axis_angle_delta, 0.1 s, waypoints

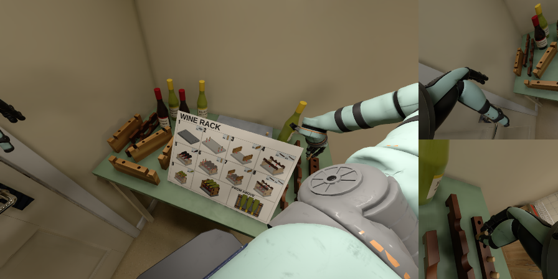R 184 -627 85, -6 3 -100, -29 -96 -1, 4, tips 13 30 104, 20 47 105, 5 46 105. L 477 176 378, 0 0 -100, -100 0 0, 81, tips 13 10 103, 18 -89 104, 3 -90 105. Base. Head -32 46. Camera 81 -43 607, 56 -36 -74, -52 -85 2

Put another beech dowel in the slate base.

right position: 7.0 1.3 2.2; rotation: 0.24 0.23 0.94 13.8; gripper: 0.0; thumb: 0.1 0.8 -0.3; index: -0.1 -0.5 -0.2; middle: 0.0 -0.4 -0.2
left position: 0.0 0.0 0.0; rotation: -0.62 -0.78 0.09 0.2
base: 0.1 0.0 0.0
head: 0.5 -0.2
